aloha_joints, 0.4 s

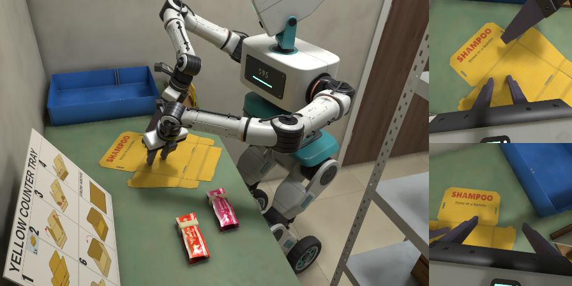R joints 123 25 -115 110 91 -87 127, 477 -171 62, 33 -33 -88, -75 -66 -3, 128. L joints 93 18 -91 69 111 -68 -40, 556 -27 18, 1 -48 -88, -100 -3 0, 40. Torso joints 197. Base. Camera 949 835 748, -48 -66 -58, -82 57 3
[1.626, 0.314, -1.590, 1.209, 1.938, -1.195, -0.704, 0.31, 2.145, 0.444, -2.005, 1.921, 1.595, -1.525, 2.224, 1.00, 0.197, 0.000, 0.000, 0.000]

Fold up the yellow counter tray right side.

[1.607, 0.262, -1.588, 1.134, 1.933, -1.200, -0.744, 0.32, 2.089, 0.435, -2.034, 1.934, 1.536, -1.490, 2.268, 1.00, 0.197, 0.000, 0.000, 0.000]
